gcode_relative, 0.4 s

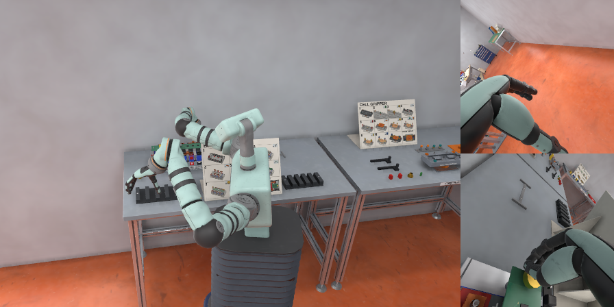R 272 -616 134, -1 0 -100, -99 14 1, 0, tips 21 39 100, 20 50 105, 5 51 106. L 398 298 457, 0 1 -100, -100 0 0, 81, tips 13 10 103, 18 -89 104, 3 -90 105. Base. Camera 89 1380 1287, 2 -85 -52, -100 -4 4

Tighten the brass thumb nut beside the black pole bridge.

T1 G91 G1 X-0.2 Y0.1 Z0.3 A0.0 B0.0 C0.0 S29.9
T1 M100 (thumb) -0.7 -11.3 0.8
T1 M100 (index) 0.1 9.2 0.3
T1 M100 (middle) 0.0 10.6 -0.1
